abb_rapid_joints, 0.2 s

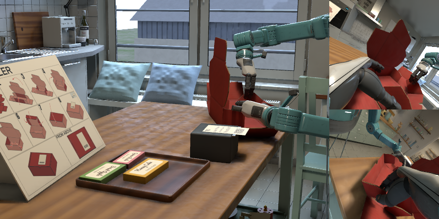R joints 82 50 -81 111 95 -57 -32, 443 -123 927, 5 -1 -100, 7 100 0, 16, tips 15 30 124, 21 58 125, 4 63 125. L joints 20 16 0 90 97 -71 -1, 477 114 923, -27 -93 -23, -94 31 -16, 96, tips 15 12 123, 21 -106 124, 4 -106 125. Torso joints 285. Base. Camera 873 1628 1253, -6 -98 -21, -100 7 0
T_ROB_R: MoveAbsJ [81.7,50.3,-80.8,111.2,94.6,-56.5,-31.5], vmax, fine, tool0;
T_ROB_R: g_MoveTo 15.5;
T_ROB_R: Set_thumb [15.3,29.9,124.4];
T_ROB_R: Set_index [20.8,58.0,125.2];
T_ROB_R: Set_middle [3.8,62.7,125.1];
T_ROB_L: MoveAbsJ [20.0,16.1,0.0,90.3,96.6,-71.3,-0.8], vmax, fine, tool0;
T_ROB_L: g_MoveTo 96.0;
T_ROB_L: Set_thumb [14.8,11.9,123.1];
T_ROB_L: Set_index [21.3,-105.9,124.1];
T_ROB_L: Set_middle [3.8,-106.3,125.3];
Set_torso [284.7];
Set_base [0.0,0.0,0.0];

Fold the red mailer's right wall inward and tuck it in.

T_ROB_R: MoveAbsJ [81.3,50.1,-80.9,110.8,94.3,-56.2,-31.8], vmax, fine, tool0;
T_ROB_R: g_MoveTo 7.7;
T_ROB_R: Set_thumb [15.3,33.9,124.4];
T_ROB_R: Set_index [20.8,54.1,125.6];
T_ROB_R: Set_middle [3.8,57.7,125.1];
T_ROB_L: MoveAbsJ [20.0,16.3,-0.3,89.7,96.1,-71.4,0.4], vmax, fine, tool0;
T_ROB_L: Set_thumb [14.8,11.6,123.3];
T_ROB_L: Set_index [21.3,-106.0,124.5];
T_ROB_L: Set_middle [-2.8,-104.9,125.3];
Set_base [0.0,0.1,0.0];
